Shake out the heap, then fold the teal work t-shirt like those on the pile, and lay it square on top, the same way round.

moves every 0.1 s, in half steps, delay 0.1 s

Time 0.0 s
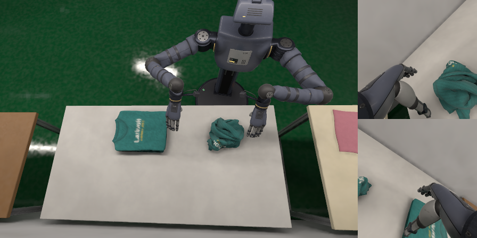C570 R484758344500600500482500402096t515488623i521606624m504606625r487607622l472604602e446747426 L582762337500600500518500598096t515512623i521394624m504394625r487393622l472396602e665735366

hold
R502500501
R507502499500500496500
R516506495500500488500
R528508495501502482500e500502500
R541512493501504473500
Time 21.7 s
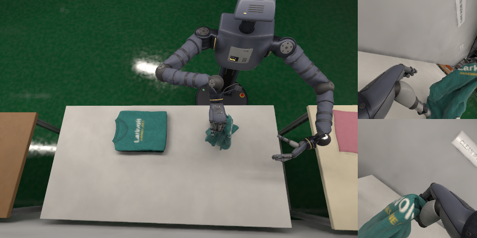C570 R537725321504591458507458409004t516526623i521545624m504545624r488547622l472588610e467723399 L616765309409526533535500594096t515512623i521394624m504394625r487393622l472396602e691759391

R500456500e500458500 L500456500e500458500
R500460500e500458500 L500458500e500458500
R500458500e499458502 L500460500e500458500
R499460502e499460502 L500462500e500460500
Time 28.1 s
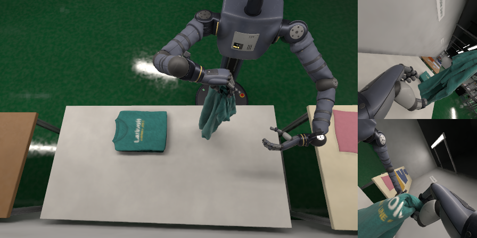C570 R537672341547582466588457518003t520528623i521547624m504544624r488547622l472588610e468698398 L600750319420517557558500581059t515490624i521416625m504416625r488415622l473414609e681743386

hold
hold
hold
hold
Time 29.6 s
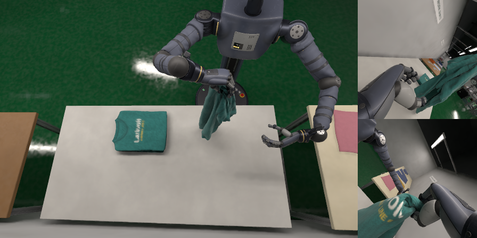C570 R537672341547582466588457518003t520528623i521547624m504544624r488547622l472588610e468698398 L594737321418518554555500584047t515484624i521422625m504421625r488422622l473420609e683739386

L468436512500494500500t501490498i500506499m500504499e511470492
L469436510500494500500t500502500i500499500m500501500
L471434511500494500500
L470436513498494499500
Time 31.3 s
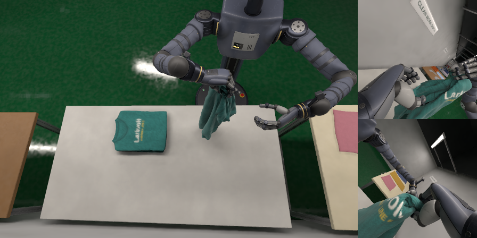C570 R537672341547582466588457518003t520528623i521547624m504544624r488547622l472588610e468698398 L573694328411521542543500591045t515483624i521423625m504423625r488422622l473421609e683716377

hold
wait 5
L490496501t500495500i500505500m500505500r500505500l500504500
L480492503500498500500
L469490506i500505500m500505500r500505500l500504500
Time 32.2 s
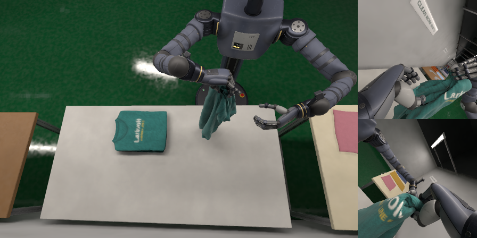C570 R537672341547582466588457518003t520528623i521547624m504544624r488547622l472588610e468698398 L570693328411521541542500591037t515479624i521427625m504427625r488427622l472424609e682716376

L461488508501496503500t500496500i500505500m500505500r500505500l500504500
L457488508501494503500l500504500
L458490509t500497500l500503500
L458490509501496503500t501492498i500504499m500502499e485474487
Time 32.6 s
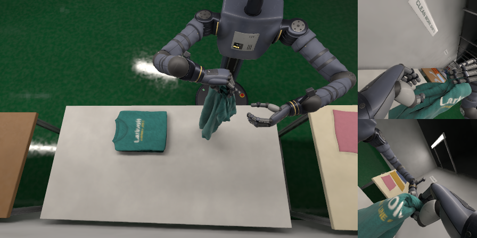C570 R537672341547582466588457518003t520528623i521547624m504544624r488547622l472588610e468698398 L562690329410520539539500592029t515476624i521431625m504431625r488431622l472428609e678713373

L458492509501494503500t500499500i500501500m500501500e486472488
Re500496500 L460496510502494501500t500494499i500504499m500502499
L460496510502496501500t499504501i500498500m500499500e482480487
L460496510t500502501
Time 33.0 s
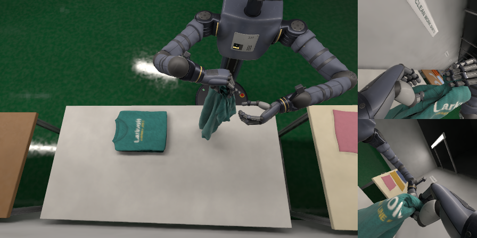C570 R537672341547582466588457518003t520528623i521547624m504544624r488547622l472588610e468698398 L553689331408518536536500593023t515471623i521434625m504433624r488431622l472429609e674707370

L457504510500498500500i500497501m500499501
L460502510
L460504514
L461506517
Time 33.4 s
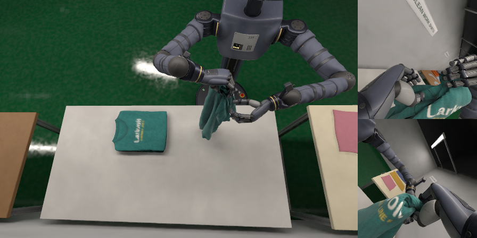C570 R537672341547582466588457518003t520528623i521547624m504544624r488547622l472588610e468698398 L544690333408518535535500594028t515474624i521431625m504432625r488431622l472429609e669704367

L462510518
L469508515
L478506511
L490502506
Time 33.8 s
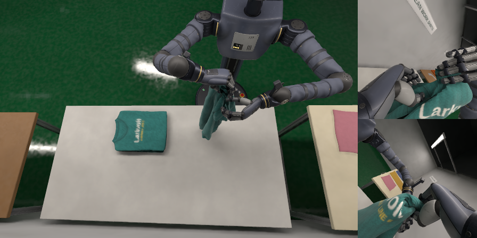C570 R537672341547582466588457518003t520528623i521547624m504544624r488547622l472588610e468698398 L536692337408518535535500594028t515474624i521431625m504432625r488431622l472429609e664703365

hold
L502500501
hold
hold
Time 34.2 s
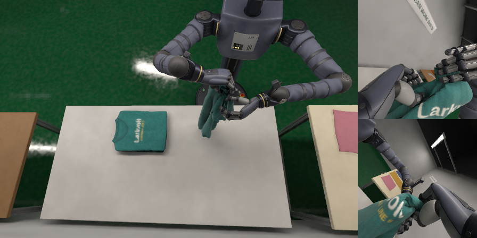C570 R537672341547582466588457518003t520528623i521547624m504544624r488547622l472588610e468698398 L537692337408518535535500594028t515474624i521431625m504432625r488431622l472429609e664703365

hold
hold
hold
hold
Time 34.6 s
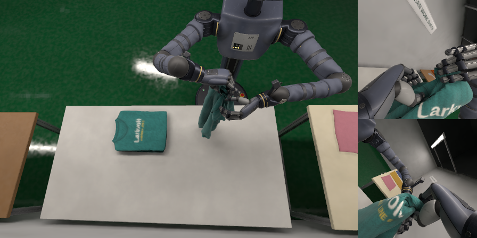C570 R537672341547582466588457518003t520528623i521547624m504544624r488547622l472588610e468698398 L536692337408518535535500594028t515474624i521431625m504432625r488431622l472429609e664703365

hold
hold
hold
hold
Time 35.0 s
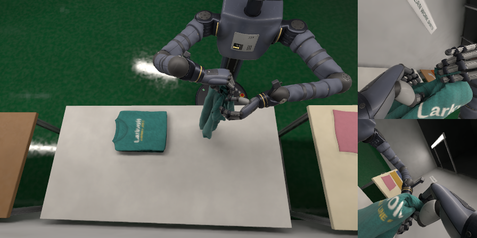C570 R537672341547582466588457518003t520528623i521547624m504544624r488547622l472588610e468698398 L536692337408518535535500594028t515474624i521431625m504432625r488431622l472429609e664703365

hold
hold
hold
hold
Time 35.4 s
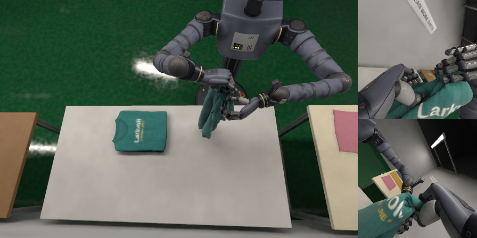C570 R537672341547582466588457518003t520528623i521547624m504544624r488547622l472588610e468698398 L537692337408518535535500594028t515474624i521431625m504432625r488431622l472429609e664703365

hold
hold
hold
hold
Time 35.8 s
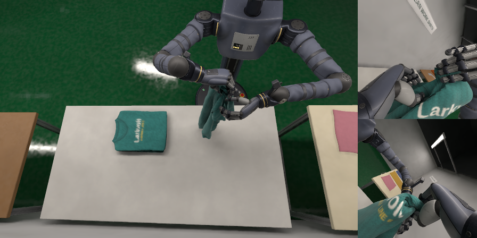C570 R537672341547582466588457518003t520528623i521547624m504544624r488547622l472588610e468698398 L537692337408518535535500594028t515474624i521431625m504432625r488431622l472429609e664703365

hold
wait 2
L496500503t500494500i500505500m500505500r500505500l500505500
L494502503
L492502502501498503500i500506500m500505500r500505500l500505500
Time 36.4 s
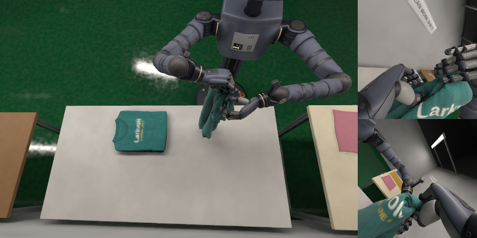C570 R537672341547582466588457518003t520528623i521547624m504544624r488547622l472588610e468698398 L536692337408518534535500594018t515469625i521436626m504436626r488435622l472433609e664703365

L492502502t500495500i500506500m500506500r500505500l500506500
L494500503500500500500i500506500r500505500l500506500
L499500502t499495500i500506500m500506500r500505500l500506500
Lt499495500i500506500m500506500r500505500l500506500
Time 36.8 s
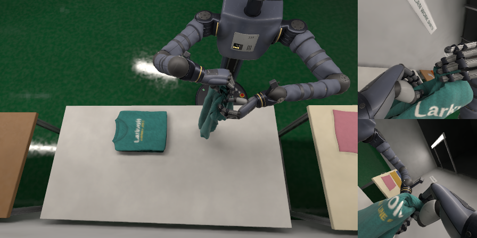C570 R537672341547582466588457518003t520528623i521547624m504544624r488547622l472588610e468698398 L535692337408517534535500594009t515466625i521442626m504442626r488441622l472440609e663703365

Lt500495500i500506500m500506500r500505500l500506500
Lt500494499i500507499m500506499r500505500l501506500
Lt500494500i500507499m500506500r500506500l501506500
Lt500493499i500507498m500506499r500506500l500506500
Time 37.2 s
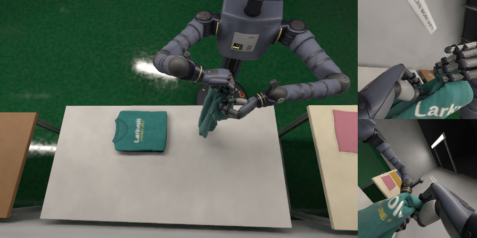C570 R537672341547582466588457518003t520528623i521547624m504544624r488547622l472588610e468698398 L535692337408517534535500594000t515463626i521447626m504449626r488448622l472448610e663704365

Lt500495499i500504499m500501499r500506500
Lt502479493i499512496m500505497
Lt503466484i497520492m501509495
Lt505457476i496525488m501512494
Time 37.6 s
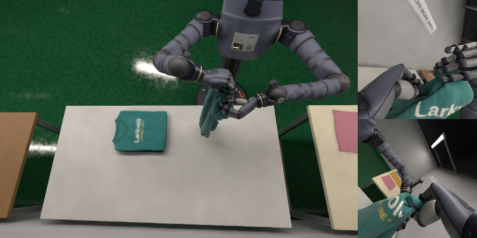C570 R537672341547582466588457518003t520528623i521547624m504544624r488547622l472588610e468698398 L535692337408517534535500594000t516462626i523449626m504450626r488453622l472451610e663704365

Lt505457476m501512494
hold
Lt505457476i496525488
hold
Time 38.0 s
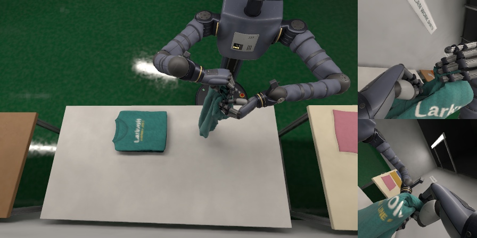C570 R537672341547582466588457518003t520528623i521547624m504544624r488547622l472588610e468698398 L535692337408517534535500594000t515462626i521448626m503451626r488453622l472451610e663704365

hold
hold
hold
hold
hold
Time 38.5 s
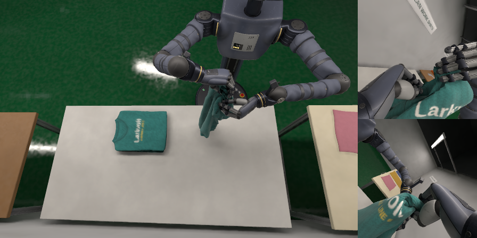C570 R537672341547582466588457518003t520528623i521547624m504544624r488547622l472588610e468698398 L535692337408517534535500594000t515461625i521448626m503451626r488453622l472451610e663704365

hold
hold
hold
hold
hold
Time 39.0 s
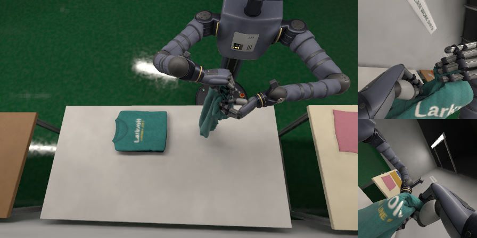C570 R537672341547582466588457518003t520528623i521547624m504544624r488547622l472588610e468698398 L535692337408517534535500594000t515461625i521448626m503451626r488453622l472451610e663704365

hold
hold
L505498498
L514496496
L523494492e518492508
